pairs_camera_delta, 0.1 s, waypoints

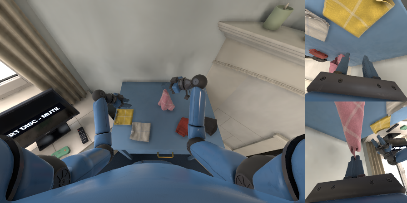R 72 -95 714, -71 0 71, -48 73 -48, 2. L -180 13 829, 59 21 78, -41 -75 51, 40. Base. Head 0 56. Camera 987, 0 -56 -83

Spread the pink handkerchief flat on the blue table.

R: position x=-29 y=+22 z=+19 rotation rx=+1.0 ry=-1.1 rz=+1.6 grip=-2 | L: position x=-18 y=-10 z=+14 rotation rx=+0.2 ry=-0.2 rz=-0.5 | base forward=-1 left=+0 turn_left=+0.0 | head pan=+0.0 tilt=+0.6
